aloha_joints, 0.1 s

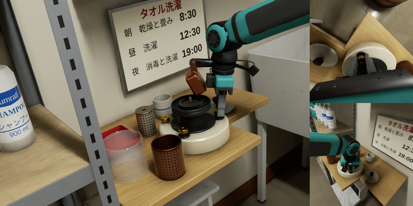R joints 3 0 111 7 64 -51, 655 -4 76, 10 10 -99, -72 70 0, 23. Camera 59 667 518, 74 -54 -40, -64 -75 -16
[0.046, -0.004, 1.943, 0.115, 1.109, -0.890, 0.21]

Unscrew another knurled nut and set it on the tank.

[0.062, 0.026, 1.911, 0.151, 1.182, -1.471, 0.14]
